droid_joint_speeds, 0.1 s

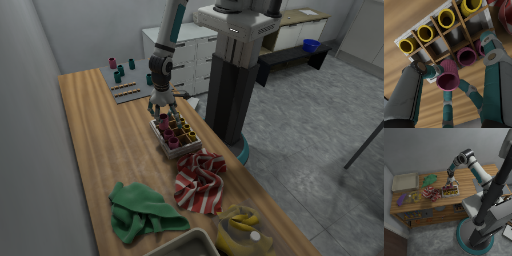R joints -14 57 94 0 29 24, 593 129 126, 0 0 -100, 98 -18 0, 37, tips 0 -26 146, 89 -29 145, 16 22 146, -16 21 146, -89 -29 145. Torso joints 867. Base. Camera 1054 738 769, -54 -50 -68, -71 70 5

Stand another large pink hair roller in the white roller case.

[0.00, 0.20, -0.08, 0.00, -0.11, 0.00, 0.86, 0.000, 0.000, 0.000, 0.000, 0.000, 0.000, 0.000, 0.000, 0.000, 0.000, 0.000, 0.000, 0.000, 0.000, 0.000, -0.001, 0.000, 0.000, 0.00]
